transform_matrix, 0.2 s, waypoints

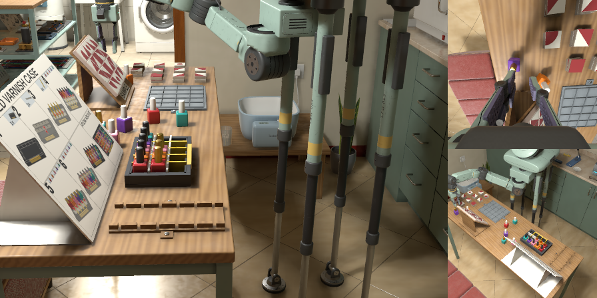R 698 -335 121, -1 2 -100, -97 25 1, 27. Base. Camera 737 1594 562, -21 -89 -40, -97 23 1
matrix: -0.247 -0.969 -0.009 0.698 -0.969 0.246 0.017 -0.335 -0.014 0.013 -1.000 0.121; gripper: 0.027
base: 0.000 0.000 0.000

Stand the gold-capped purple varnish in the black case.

matrix: -0.280 -0.960 -0.003 0.715 -0.960 0.280 0.007 -0.348 -0.005 0.005 -1.000 0.116
